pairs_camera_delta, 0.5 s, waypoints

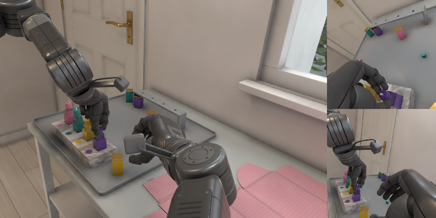R -55 75 550, -58 39 71, 12 -82 56, 36, tips 15 21 124, 21 72 125, 4 72 125, -12 73 122, -28 75 109. L -173 52 724, -5 89 45, -9 44 -89, 16, tips 15 -31 124, 23 -62 125, 6 -61 125, -10 -40 66, -21 -39 59. Base. Camera 472, 5 -90 -44

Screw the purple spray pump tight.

R: position x=+0 y=+0 z=+1 rotation rx=-0.1 ry=+0.5 rz=+0.2 grip=+1 thumb thumb_x=+0 thumb_y=-1 thumb_z=+0 index index_x=+0 index_y=+0 index_z=+0 middle middle_x=+0 middle_y=+0 middle_z=+0 ring ring_x=+0 ring_y=+0 ring_z=+0 little little_x=+0 little_y=+0 little_z=+0 | L: position x=+0 y=+0 z=+0 rotation rx=-1.6 ry=+22.8 rz=+11.6 grip=-16 thumb thumb_x=+2 thumb_y=-21 thumb_z=-7 index index_x=-1 index_y=+11 index_z=-3 middle middle_x=+0 middle_y=+10 middle_z=-4 ring ring_x=+0 ring_y=+0 ring_z=-4 little little_x=+1 little_y=+0 little_z=-3 | base forward=+0 left=+0 turn_left=+0.0
